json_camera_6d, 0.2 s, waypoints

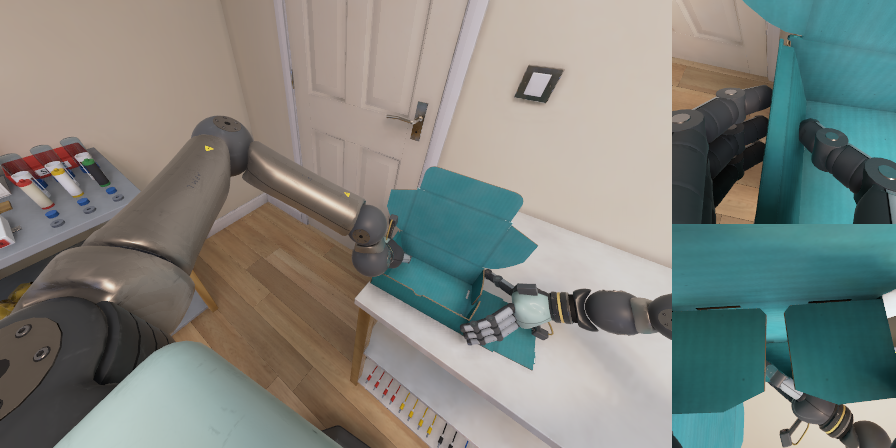R 330 185 600, -71 13 70, -51 59 -63, 126, tips 0 -95 131, 23 93 134, 0 94 134, -23 94 134. L 162 76 709, 39 4 92, 86 35 -38, 17, tips 0 18 144, 23 -16 147, 0 -17 147, -23 -18 147. Base. Head 29 43. Camera 1392, 0 -72 -69
{"right": {"position": [0.330, 0.185, 0.600], "rotation": [0.493, 0.795, 0.353, -0.507, 0.592, -0.626], "gripper": 0.126, "thumb": [0.000, -0.095, 0.131], "index": [0.023, 0.093, 0.134], "middle": [0.000, 0.094, 0.134], "ring": [-0.023, 0.094, 0.134]}, "left": {"position": [0.162, 0.076, 0.709], "rotation": [0.334, -0.937, -0.103, 0.857, 0.348, -0.381], "gripper": 0.017, "thumb": [0.000, 0.018, 0.144], "index": [0.023, -0.016, 0.147], "middle": [0.000, -0.017, 0.147], "ring": [-0.023, -0.018, 0.147]}, "base": [0.000, 0.000, 0.000], "head": [0.514, 0.758]}

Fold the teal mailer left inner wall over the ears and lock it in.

{"right": {"position": [0.329, 0.186, 0.600], "rotation": [0.495, 0.793, 0.355, -0.497, 0.594, -0.633], "gripper": 0.126, "thumb": [0.000, -0.095, 0.132], "index": [0.023, 0.093, 0.134], "middle": [0.000, 0.093, 0.133], "ring": [-0.023, 0.093, 0.134]}, "left": {"position": [0.162, 0.080, 0.713], "rotation": [0.336, -0.937, -0.101, 0.856, 0.348, -0.382], "gripper": 0.002, "thumb": [0.000, 0.004, 0.138], "index": [0.023, -0.009, 0.144], "middle": [0.000, -0.008, 0.144], "ring": [-0.023, -0.008, 0.144]}, "base": [0.000, 0.000, 0.000], "head": [0.514, 0.758]}
